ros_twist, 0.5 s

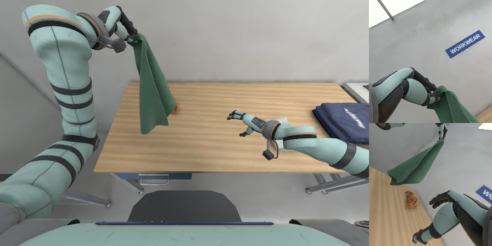R 384 -205 1088, 36 30 -88, 68 57 47, 70, tips 12 -2 104, 18 81 105, 3 80 106. L 504 145 1369, 61 -33 -72, -76 -2 -65, 1, tips 14 -28 106, 20 -42 105, 2 -41 106. Base. Head 0 53. Camera 70 1 1529, 60 0 -80, 0 -100 0

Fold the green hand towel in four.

right_twist: {linear: {x: 0.000, y: -0.004, z: -0.001}, angular: {x: 0.00, y: 0.00, z: 0.00}}
right_gripper: {position: 0.069}
right_thumb: {thumb_x: 0.000, thumb_y: 0.000, thumb_z: 0.000}
right_index: {index_x: 0.000, index_y: 0.000, index_z: 0.000}
right_middle: {middle_x: 0.000, middle_y: 0.000, middle_z: 0.000}
left_twist: {linear: {x: 0.001, y: -0.005, z: 0.000}, angular: {x: 0.00, y: 0.00, z: 0.00}}
left_gripper: {position: 0.000}
left_thumb: {thumb_x: 0.000, thumb_y: 0.000, thumb_z: 0.000}
left_index: {index_x: 0.000, index_y: 0.000, index_z: 0.000}
left_middle: {middle_x: 0.000, middle_y: 0.000, middle_z: 0.000}
cmd_vel: {linear: {x: -0.014, y: -0.283}, angular: {z: 0.000}}
head: {pan: 0.00, tilt: 0.00}
